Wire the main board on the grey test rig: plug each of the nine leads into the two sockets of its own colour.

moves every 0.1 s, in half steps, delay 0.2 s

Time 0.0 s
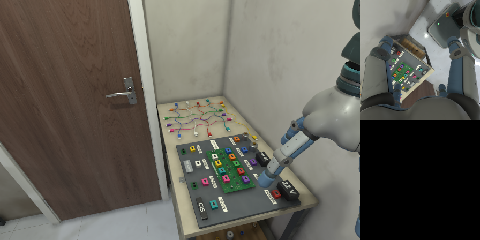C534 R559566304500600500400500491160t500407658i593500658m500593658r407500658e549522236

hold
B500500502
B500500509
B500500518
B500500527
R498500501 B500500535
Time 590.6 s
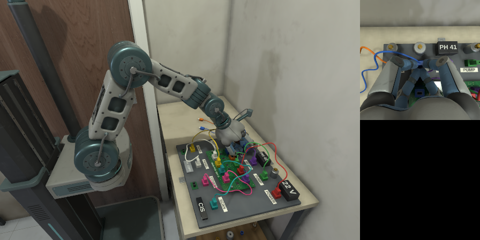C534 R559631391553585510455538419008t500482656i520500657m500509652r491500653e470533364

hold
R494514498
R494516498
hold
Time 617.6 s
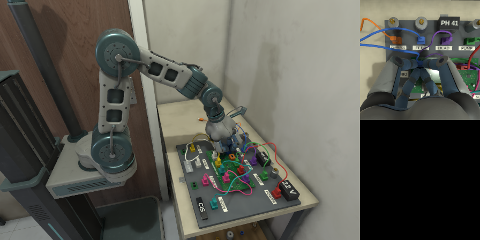C534 R544626388533594508450525417010t500481657i520500657m500510654r491500654e465525365

R492506500499506502500t500516492i477500487m500485491r515500491
R488506499499506502500
R486506498499506502500
R488506499499506504500
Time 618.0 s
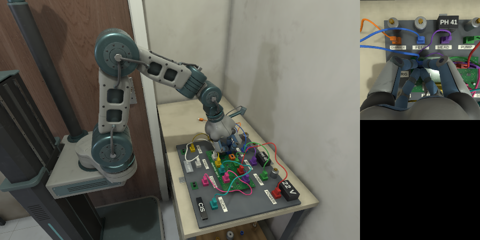C534 R543626388534594507448525418009t500481657i520500657m500509654r491500654e464525365

R488508499
hold
hold
R496508499
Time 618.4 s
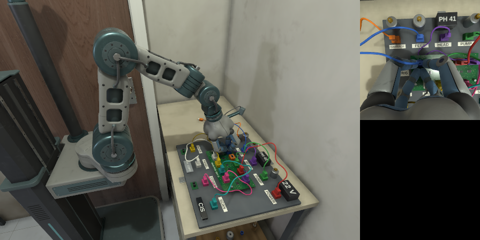C534 R542626388533594506446524420009t500481657i520500657m500509654r491500654e463525365

hold
R496506499
hold
hold
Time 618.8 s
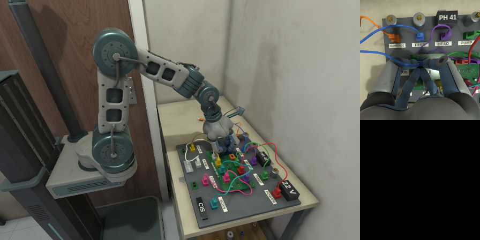C534 R542626388533594506445524420009t500481657i520500657m500509654r491500654e463525365

R495506496499496502500
R493508494499490502500
R493508494499486502500e499506487
R495508496499488502500
R494508498499496502500
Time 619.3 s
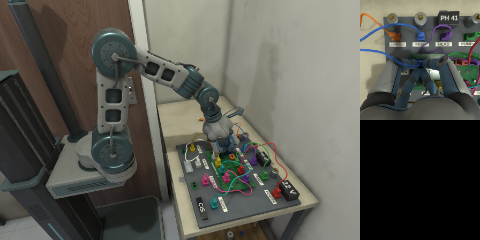C534 R542626388533594508451524416009t500481657i520500657m500509654r491500654e463525364

R495508503499506502500
R496508501499510502500
R496510499501510504500
R497510497501502504500
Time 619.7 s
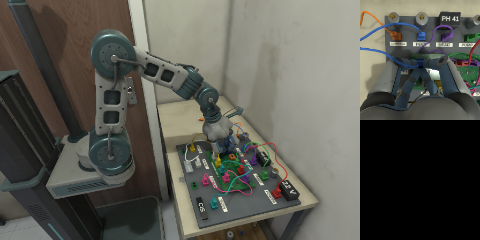C534 R541626388534594507448525418009t500481657i520500657m500509654r491500654e462525364

R495510496499494504500
hold
hold
hold
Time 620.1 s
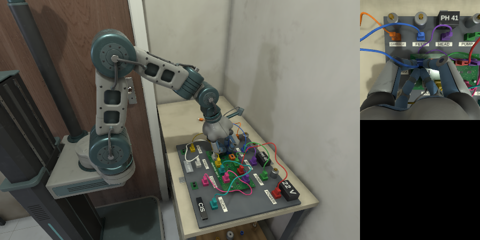C534 R541626388534594507449524417009t500481657i520500657m500509654r491500654e462525363

R496510499t500519490i470500482m500480486r520500486
R498512499t500520489i469500481m500478485r522500485
R499514498i469500480
R497516497r522500485
R496518499
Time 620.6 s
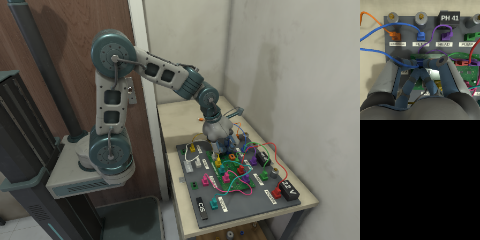C534 R542626388534594507449524417008t500482656i520500657m500509653r491500653e463525364

R496516499
hold
hold
R497514497
